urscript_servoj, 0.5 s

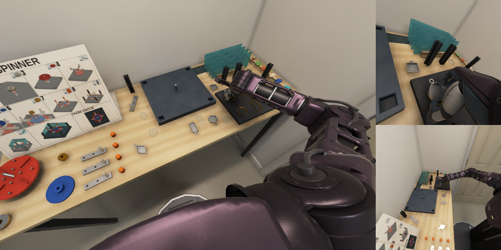R joints 37 64 -48 105 32 -75 91, 506 -360 887, 13 12 -98, 65 -76 0, 22, tips 14 15 90, 14 62 92, 5 38 53, -9 35 48, -18 35 43. Torso joints 684. Base. Camera 116 -26 1391, 50 -17 -85, -33 -95 0
servoj([0.6374, 1.1232, -0.8368, 1.8288, 0.5499, -1.3118, 1.5966])
rq_move(185)
set_thumb([0.014, 0.015, 0.090])
set_index([0.014, 0.062, 0.092])
set_middle([0.005, 0.038, 0.053])
set_ring([-0.009, 0.035, 0.048])
set_little([-0.018, 0.035, 0.043])
set_torso([0.684])
set_base([0.000, 0.000, 0.0000])

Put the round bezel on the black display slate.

servoj([0.6249, 1.1121, -0.8338, 1.7889, 0.5294, -1.3210, 1.6325])
rq_move(232)
set_thumb([0.014, 0.022, 0.089])
set_index([0.015, 0.054, 0.089])
set_ring([-0.009, 0.035, 0.047])
